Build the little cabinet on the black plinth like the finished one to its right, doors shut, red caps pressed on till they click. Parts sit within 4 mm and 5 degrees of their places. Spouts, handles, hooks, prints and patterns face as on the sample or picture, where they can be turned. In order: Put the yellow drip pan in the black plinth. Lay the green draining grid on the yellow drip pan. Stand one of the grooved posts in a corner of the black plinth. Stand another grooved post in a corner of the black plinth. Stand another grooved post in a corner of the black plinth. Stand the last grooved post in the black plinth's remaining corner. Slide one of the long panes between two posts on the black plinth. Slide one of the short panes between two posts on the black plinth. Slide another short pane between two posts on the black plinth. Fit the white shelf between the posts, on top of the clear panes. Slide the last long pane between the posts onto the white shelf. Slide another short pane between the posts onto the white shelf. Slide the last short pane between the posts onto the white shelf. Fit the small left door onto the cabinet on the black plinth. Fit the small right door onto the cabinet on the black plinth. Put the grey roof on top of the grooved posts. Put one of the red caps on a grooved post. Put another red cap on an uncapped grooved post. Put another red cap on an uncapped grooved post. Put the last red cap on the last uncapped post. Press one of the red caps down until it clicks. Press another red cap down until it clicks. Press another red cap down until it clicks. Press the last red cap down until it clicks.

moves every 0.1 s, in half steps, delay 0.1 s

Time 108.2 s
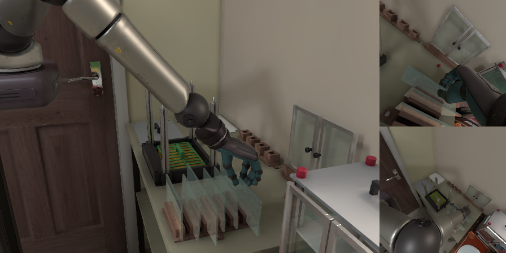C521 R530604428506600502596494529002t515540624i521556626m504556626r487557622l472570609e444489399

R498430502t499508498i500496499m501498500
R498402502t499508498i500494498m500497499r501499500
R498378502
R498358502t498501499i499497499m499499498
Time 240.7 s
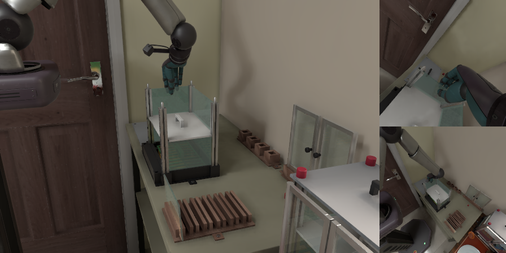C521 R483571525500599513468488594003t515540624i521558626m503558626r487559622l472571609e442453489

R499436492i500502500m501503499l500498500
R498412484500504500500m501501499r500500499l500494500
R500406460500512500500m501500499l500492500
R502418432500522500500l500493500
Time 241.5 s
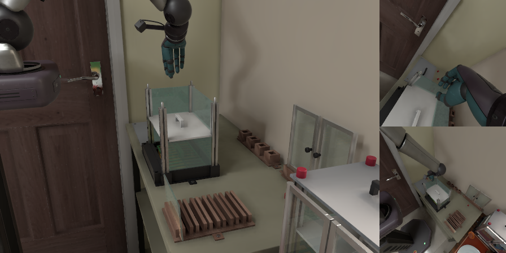C521 R484553512502599512483488598015t515532624i521562626m504562625r487562621l472565610e431442481

R504508357498552502500
R506508357498554500500
R506510357498552502500
R507510359498552502500
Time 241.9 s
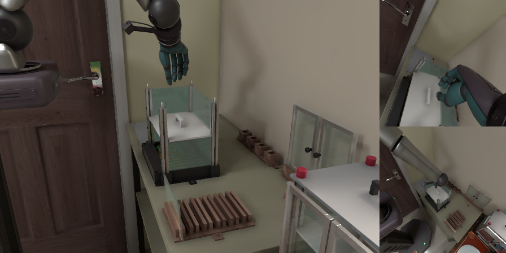C521 R486554489504599511511489599015t515532624i521562626m504562625r487562621l472564610e430439474

R507510359498552502500
R506508357498552502500
R504508357498554502500
R504510357498554502500
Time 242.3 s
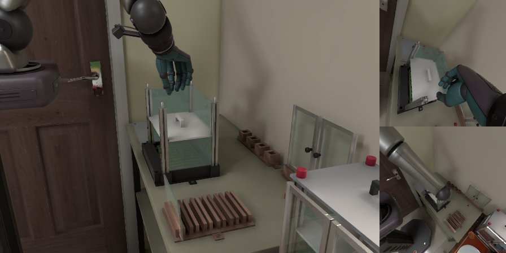C521 R487556467506599508539490592015t515532624i521562626m504562625r487562621l472564610e432440468

R505516359498552502500
R507524361498552502500
R505538365498552502500
R504552371498554502500
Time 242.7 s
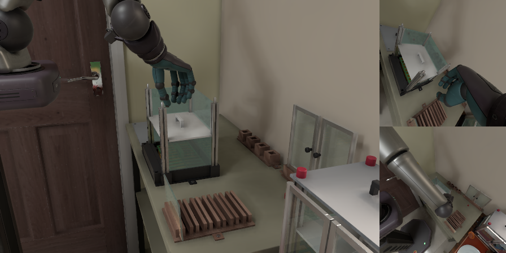C521 R489558445507600506563491577015t515532624i521562626m504562625r487562621l472564610e436442462

R505572383498552502500
R504588395498552502500
R502608413500552502500
R502618434500550502500
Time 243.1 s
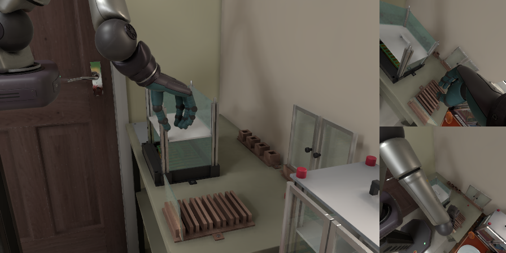C521 R490568425506600504583493555015t515532624i521562626m504562625r487562621l472564610e445449454

R500622454500542502500
R499618470498532500500
R496596484498520500500
R497570494
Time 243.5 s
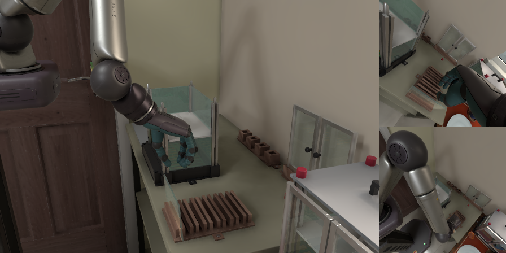C521 R491587416506600503594494534015t515532624i521562626m504562625r487562621l472564610e456462446

R498540498
R498520500500502500500
hold
hold
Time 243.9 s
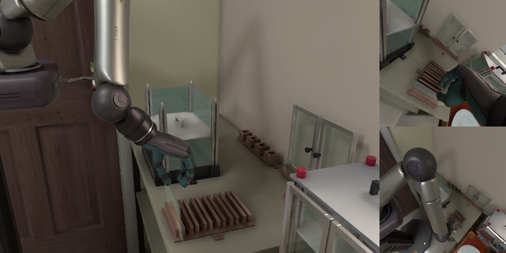C521 R491596415506600502595494529015t515532624i521562626m504562625r487562621l472564610e460469443

hold
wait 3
R498498504
hold
hold
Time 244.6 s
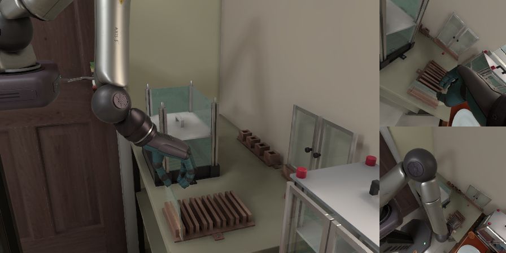C521 R491597415506600502596494529015t515532624i521562626m504562625r487562621l472564610e460469443

hold
hold
R494502499501500494500
R488506497503500490500
R484518498503502488500
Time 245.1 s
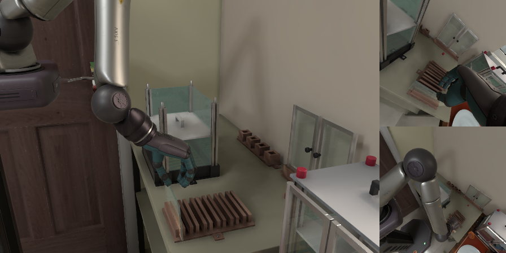C521 R490597416507600502595493529015t515532624i521562626m504562625r487562621l472564610e460469443

R486530497503502488500
R490538499
R494540499
R496528500
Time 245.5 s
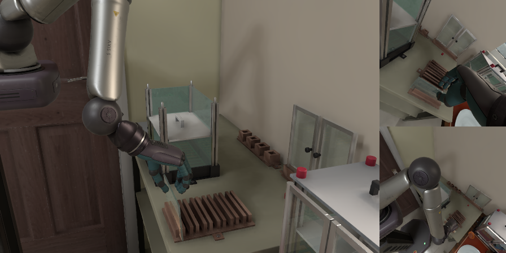C521 R489601415513599504595487528015t515532624i521562626m504562625r487562621l472564610e461474439

R498516500
hold
hold
hold
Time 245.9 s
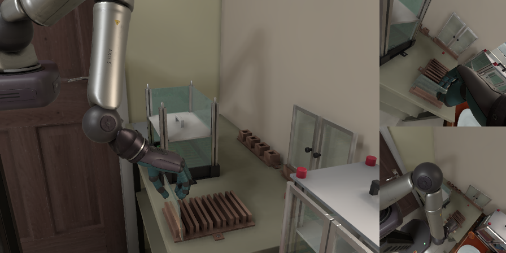C521 R489604415513599504595486528015t515532624i521562626m504562625r487562621l472564610e463477438

Rt501505501i500496500m500495501r500496501l500505500
Rt501509500
Ri500496500m500495500r500495500
Ri500495499m500497499
hold
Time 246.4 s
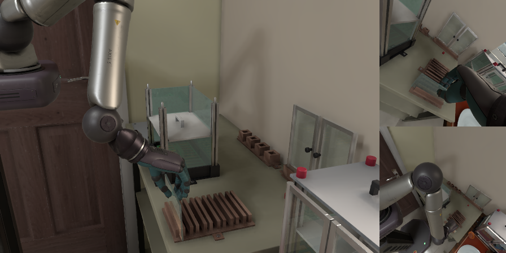C521 R489604415513599504595487528003t516540624i521558626m504557626r487558622l472569610e463477438

Rt500503499m500497499
Rt500504498i500496499m500496499r500499500
Rt499505497i500495499
Rt499506497m499496498
Rt500509497i500495499m499497498
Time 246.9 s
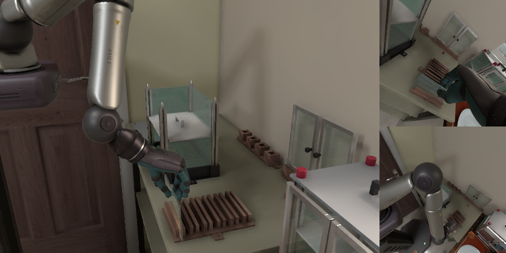C521 R489604415513599504595487528001t515539624i521555626m504555626r487556622l472569610e463477438

Rt500512497m500498498
hold
hold
hold
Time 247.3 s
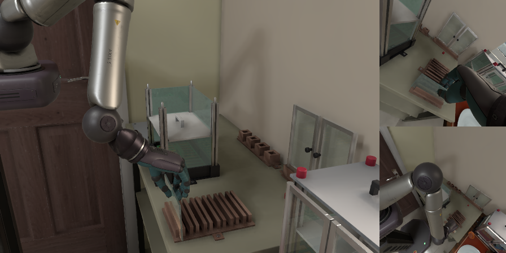C521 R489604415513599504595486528000t515541624i522555626m503556625r487557622l472569610e463477438

R498486500
R498470500t498501499i499502500m501499500
R498446500i499504501m502499501r501499499
R496426500t498502499i499504501r501498499
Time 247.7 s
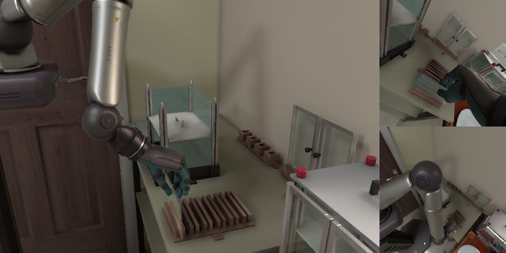C521 R489602415513599504595486528001t514540624i521557626m504556625r487557622l472569610e462476438

R496398500t499504498i500501500m501498500r501498498
R496380500t499505498i500498499m499497499r500498499
R498376502500496500500t500505498i501496499m499498498r499501500
R499384506500492500500
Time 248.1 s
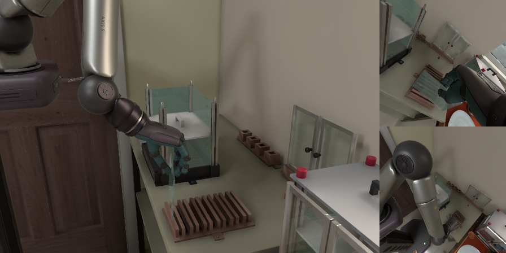C521 R489587415513599504595486528001t514541623i521558627m505556626r488555620l472569610e456464442

R500398516498482500500
R501412528498472500500
R504426540496460498500
R505438548496454498500t500500501m500499500r500500501
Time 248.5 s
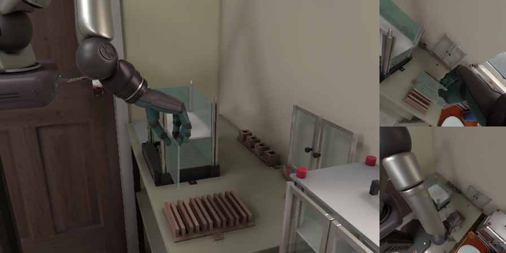C521 R489571418513599504592487538000t514541623i522558627m504556625r487556621l472569610e446451448

R505446554496450498500
R506452558496450498500t500501501m499499500
R506452560496450498500t500503500i500498499m499498499
R506452560496450498500t501505499
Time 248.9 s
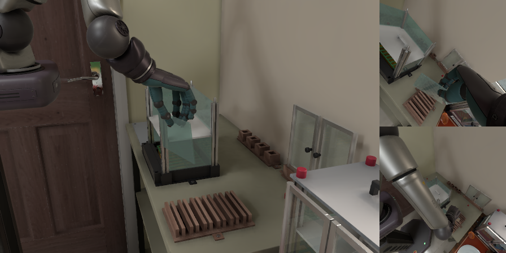C521 R490562426513599505578487561002t514540625i522557627m504556626r487556622l472569610e441446452

R506452560496450498500t501506498i500498499m501497498
R506452560496450498500
R506452560496450498500
R506452560498450496500t500500499m500499500
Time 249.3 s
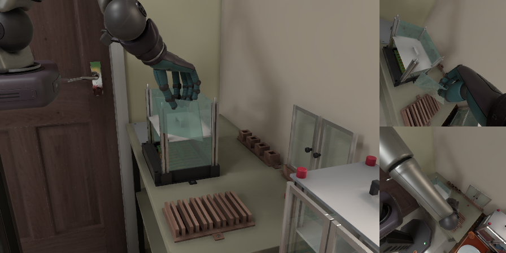C521 R491555436512599505559488580000t514541624i522557626m504556625r487556622l472569610e437443456

R506452558498450496500t500501498
R506452558498450496500t500500498
R506454558498450496500t500503498
R506452558498448496500t501504498i500498499
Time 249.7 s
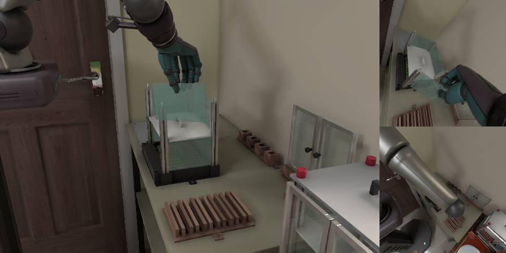C521 R493548445512599507534489593002t514539623i522556626m504556626r487556622l472569610e434441459

R506452560498448496500t501507499i500498499m500498499
R506452560498450496500
R506454560498450496500
R506454558498450496500
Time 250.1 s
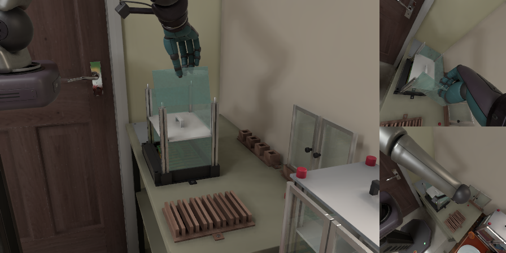C521 R494540455512599509507490599000t514541624i522557626m504556626r487556622l472569610e432439462

R506454558500452496500t500501500m500500499
R505460556500454496500m501500499
R505478552500462496500t500502500m501499499
R504500546500470496500t501504499m501498499
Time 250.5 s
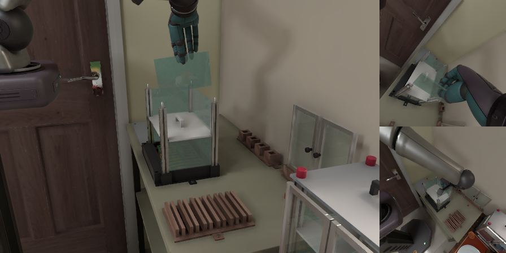C521 R495534464512599511481491598002t514540624i522556626m504557625r487556622l472569610e431439465

R503520532t501505499m500497500
R502530516502490498500t501506498
R499526506
hold
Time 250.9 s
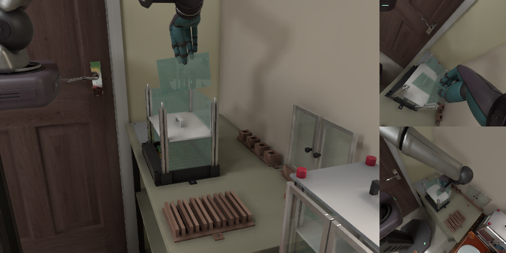C521 R496536469512598513470491595001t515541624i522557626m504556626r487556622l472569610e433440467

R498504498500500500500
R498500498
hold
hold
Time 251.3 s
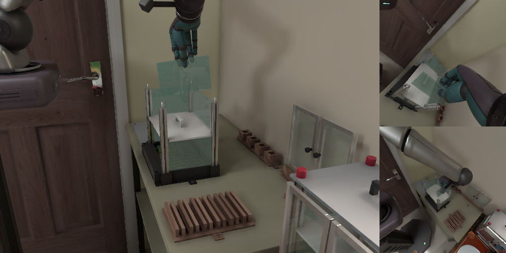C521 R496538469512598513470491595000t515541624i522557626m504556626r487556622l472569610e434441467

hold
R498500498500498498500
R498502498500496496500
R500506498499492492500
R502508496499490490500
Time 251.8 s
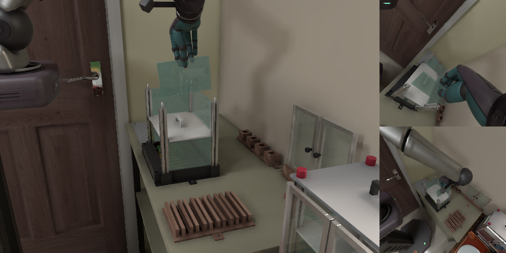C521 R496538469512598513469492595000t515541624i522557626m504556626r487556622l472569610e434441467

R502514496
R500520496500494496500
R498522498
R498520498
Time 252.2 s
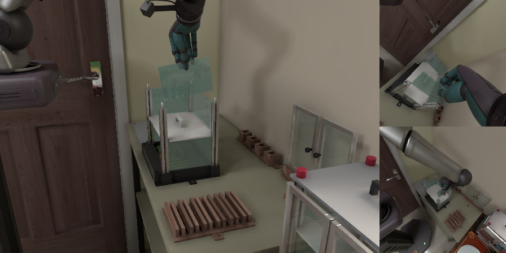C521 R496540469516598513465493593000t515541624i522557626m504556626r487556622l472569610e435442467

R498512498
R498506498
hold
hold
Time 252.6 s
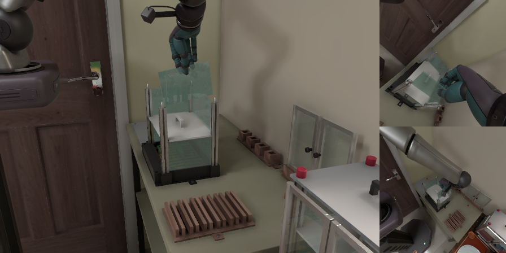C521 R496543469516598513464493593000t515541624i522557626m504556626r487556622l472569610e436443467

hold
R498500500
R498502500502502498500
R498506500
R498508500
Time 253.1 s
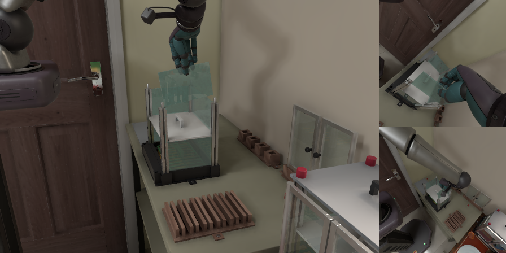C521 R496543469516598513464493593000t515541624i522557626m504556626r487556622l472569610e437443466

R498510500
R498510500
R498508498
hold
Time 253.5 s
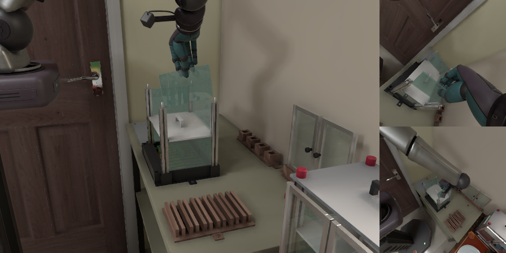C521 R497545469517598514465493593000t515541624i522557626m504556626r487556622l472569610e437443466

hold
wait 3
R500502500498498502500
R502506500497498506500
R506510501495498511500
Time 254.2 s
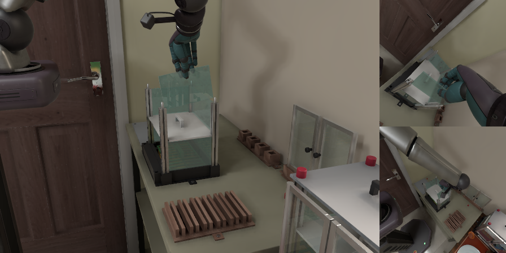C521 R496545469517598514465493593000t515541624i522557626m504556626r487556622l472569610e438443466

R512512503495500515500
R515516505494500519500
R516518504494500521500
R512514503496500516500
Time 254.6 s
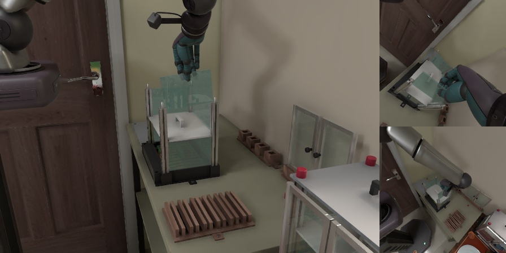C521 R498547469510599511464493593000t515541624i522557626m504556626r487556622l472569610e441446467

hold
hold
hold
hold
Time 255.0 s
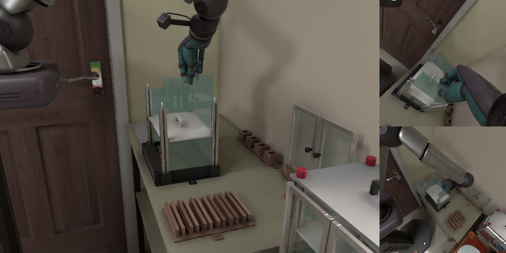C521 R500549470502600509465492593000t515541624i522557626m504556626r487556622l472569610e445450468

R498512500
R498528500500500502500
R498556500498498504500
R500578500499496506500
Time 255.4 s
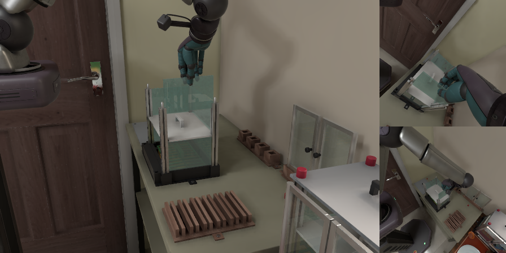C521 R499551470502600509465492593000t515541624i522557626m504556626r487556622l472569610e446450468

R500590500497496506500
R500590500
R498572500
R498552500
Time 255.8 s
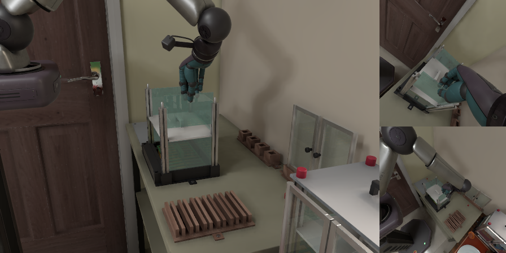C521 R500564470498600508463492593000t515541624i522557626m504556626r487556622l472569610e453458469

R498530500500500500500
hold
hold
hold
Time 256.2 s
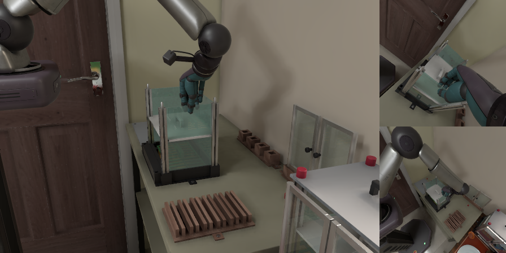C521 R500571470498600507463492593000t515541624i522557626m504556626r487556622l472569610e456462469

Rt500501500m500500499
Rt500501500i500499500m500500499
Rt500499500i500501500m500501500r500501500l500501500
Rt500497500i500503500m500503501r500504500l500504500
Rt500495500i500505500m500505501r500506500l500506500
Rt500491500i500507500m500507500r500507500
Ri499504499l500499500
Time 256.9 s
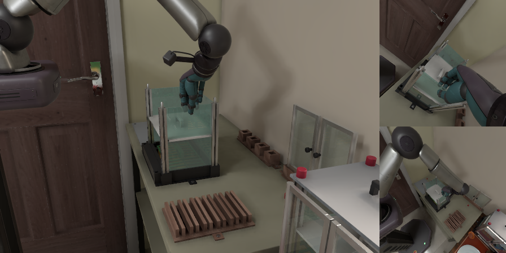C521 R500571470498600507463492593007t515538624i522560626m504559626r487560622l472573610e456462469

Rm500502499r500502500l501495500
Rl501492500
hold
Rl500496500
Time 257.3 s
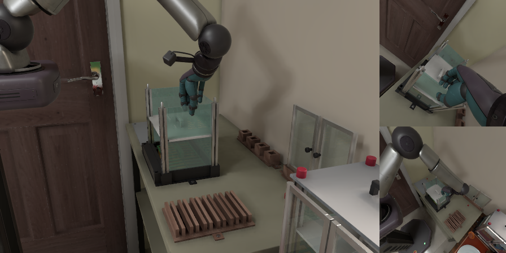C521 R500571470498600507463492593018t515531624i521564625m504563625r487564622l473570610e456462469

hold
R498496498
R498486498i500499500
R498470498
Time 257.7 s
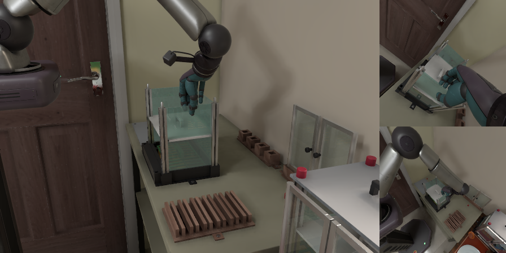C521 R500571470498600507463492593018t515531624i521564625m504563625r487564622l472566610e456462469

R502446498500502500500
R508428499502506500500
R528428495504516502500
R548440493506528501500
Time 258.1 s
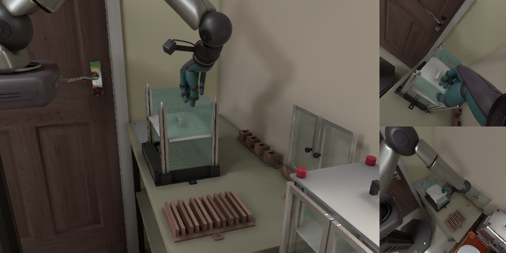C521 R500563470498600508465492593018t515531624i521563625m504563625r487564622l472566610e454458469

R565464488506538503500
R575482487508546501500
R577494487508550501500
R577498487510552501500
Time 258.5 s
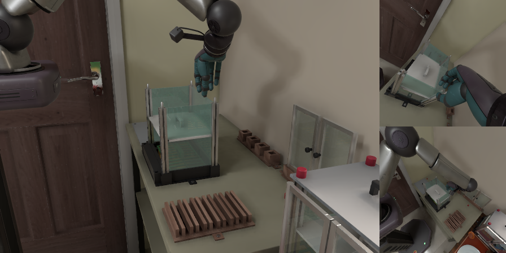C521 R511557469498599512485488598018t515531624i521563625m504563625r487564622l472566610e454458467

R577498487510552499500
R579500486510552499500
R579500486510552497500
R577500487510552497500
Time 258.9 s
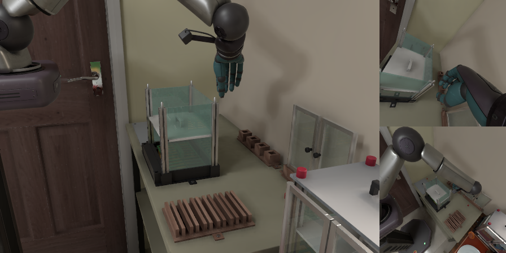C521 R524557467502599517513483598018t515531624i521563625m504563625r487564622l472566610e457462464

R577500487510550495500
R577498487508550495500
R577500489508552495500
R577500489508552495500
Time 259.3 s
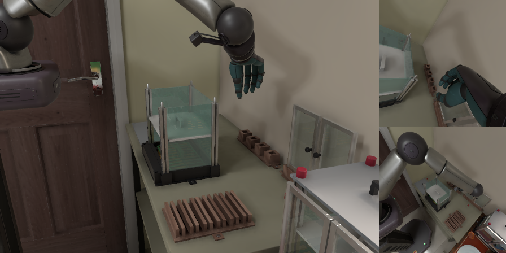C521 R536557465509598520539478590018t515531624i521563625m504563625r487564622l472566610e459464462

R577500489507552493500
R577498489507552493500
R577498491507552491500
R577500491507552491500
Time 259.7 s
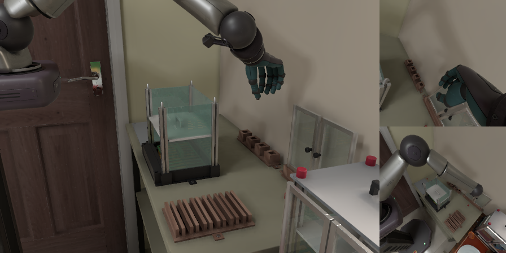C521 R550557464517596520562473574018t515531624i521563625m504563625r487564622l472566610e460466462

R575500491507552491500
R575500489505552491500
R575500489505552491500
R575504491503550490500
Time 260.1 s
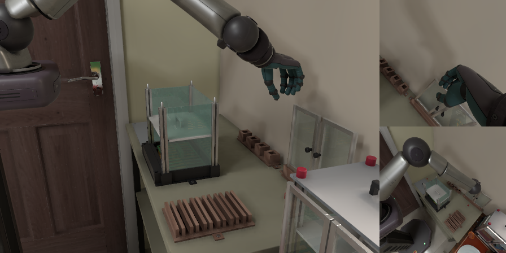C521 R562557462526595518579468553018t515531624i521563625m504563625r487564622l472566610e461468463

R572516493503546492500
R564530494501540492500
R544540496501528494500
R524542498
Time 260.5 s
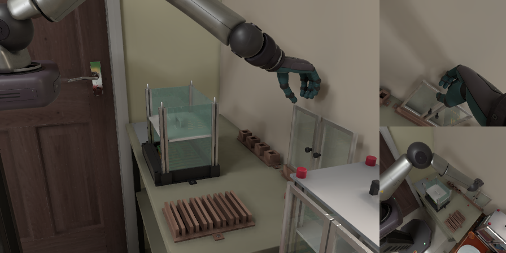C521 R574560460534593512588464531018t515531624i521563625m504563625r487564622l472566610e464473466

R510530497
R502514498
hold
hold
